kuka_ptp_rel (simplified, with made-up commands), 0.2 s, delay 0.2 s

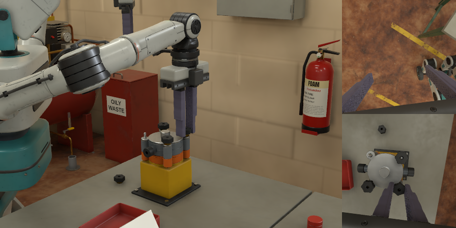R joints 114 22 -97 71 -70 99 -87, 527 -127 164, 0 0 -100, 69 72 0, 26. L joints 2 136 10 86 136 -102 5, 351 445 296, 0 0 -100, 0 -100 0, 128. Torso joints 228. Camera 484 -1299 572, 1 95 -30, 100 -1 -2

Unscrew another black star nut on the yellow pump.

R: PTP_REL {A1 -0.58, A2 0.04, A3 0.85, A4 0.03, A5 -0.66, A6 0.41, A7 -22.71}
R: GRIP(36.0)
L: PTP_REL {A1 0.03, A2 -0.05, A3 -0.04, A4 0.15, A5 -0.04, A6 0.10, A7 0.06}
